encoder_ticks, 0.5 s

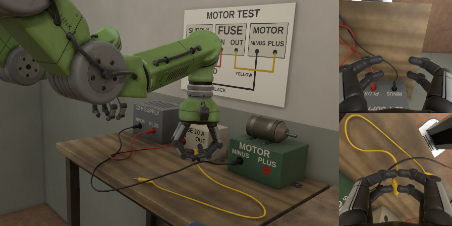R joints -7 -34 66 71 129 133 -5, 400 -168 71, -4 -4 -100, -79 61 0, 0, tips 18 -2 130, 18 12 131, -18 10 128, -18 -11 129. L joints 11 -24 53 80 55 -141 -46, 421 264 84, 0 0 -100, 0 100 0, 50, tips 18 33 132, 18 -33 132, -18 -33 132, -18 33 132. Torso joints 826. Base. Camera -144 -673 336, 65 73 -21, 75 -66 4
1970,1657,2803,2856,3512,3564,1987,0,18,-2,130,18,12,131,-18,10,128,-18,-11,129,2172,1780,2650,2959,2670,443,1525,50,18,33,132,18,-33,132,-18,-33,132,-18,33,132,826,0,0,2048

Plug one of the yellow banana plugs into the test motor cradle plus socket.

2128,1791,2716,2814,3512,3582,2230,0,18,12,115,18,-3,124,-18,-14,111,-18,14,110,2171,1780,2650,2959,2669,442,1525,50,19,33,133,18,-34,131,-18,-33,133,-18,33,132,826,0,0,2048
